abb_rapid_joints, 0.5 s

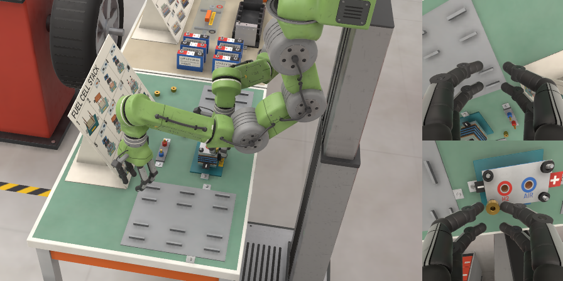R joints -64 -29 60 78 125 141 -74, 232 103 91, 0 -1 -100, -12 -99 1, 23, tips 18 -20 147, 18 19 147, -18 18 146, -18 -18 146. L joints 15 -20 58 74 124 142 -95, 445 295 107, 2 1 -100, 91 -42 2, 28, tips 18 22 147, 18 -22 147, -18 -22 147, -18 22 146. Torso joints 826. Base. Camera 117 1385 1296, 8 -73 -67, -99 -16 5
T_ROB_R: MoveAbsJ [-63.5,-28.9,59.9,78.2,125.0,141.0,-74.5], vmax, fine, tool0;
T_ROB_R: g_MoveTo 22.8;
T_ROB_R: Set_thumb [18.2,-19.7,146.8];
T_ROB_R: Set_index [18.4,19.1,146.6];
T_ROB_R: Set_middle [-18.4,18.2,146.1];
T_ROB_R: Set_ring [-18.4,-18.2,146.2];
T_ROB_L: MoveAbsJ [14.8,-20.2,57.6,74.2,123.9,142.4,-95.5], vmax, fine, tool0;
T_ROB_L: g_MoveTo 27.9;
T_ROB_L: Set_thumb [18.4,22.0,146.5];
T_ROB_L: Set_index [18.4,-21.9,146.5];
T_ROB_L: Set_middle [-18.4,-22.1,146.7];
T_ROB_L: Set_ring [-18.4,21.9,146.4];
Set_torso [826.1];
Set_base [0.0,0.0,0.0];

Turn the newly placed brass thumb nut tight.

T_ROB_R: MoveAbsJ [-60.7,-37.6,71.1,72.2,130.5,133.6,-134.5], vmax, fine, tool0;
T_ROB_R: g_MoveTo 20.7;
T_ROB_R: Set_thumb [18.2,-17.2,146.8];
T_ROB_R: Set_index [18.4,17.1,146.3];
T_ROB_R: Set_middle [-18.4,16.9,146.2];
T_ROB_R: Set_ring [-18.4,-17.2,146.3];
T_ROB_L: g_MoveTo 28.0;
T_ROB_L: Set_thumb [18.4,22.1,147.2];
T_ROB_L: Set_index [18.4,-22.2,146.6];
T_ROB_L: Set_middle [-18.4,-22.2,146.2];
T_ROB_L: Set_ring [-18.4,22.3,146.5];
Set_base [-0.1,0.0,0.0];
